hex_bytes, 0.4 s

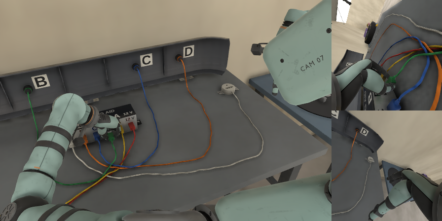R 284 366 601, 0 100 0, 35 0 94, 81, tips 13 -10 103, 18 89 104, 3 90 105. L -189 578 631, -12 95 28, -92 0 -40, 5, tips 14 -27 104, 15 -52 105, 5 -38 53. Camera 619, -1 60 80, 100 2 0

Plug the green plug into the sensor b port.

8008008008008008000008008008008008008008008008007E481B7F37FC7BE77EFFF800800800800800800800800800
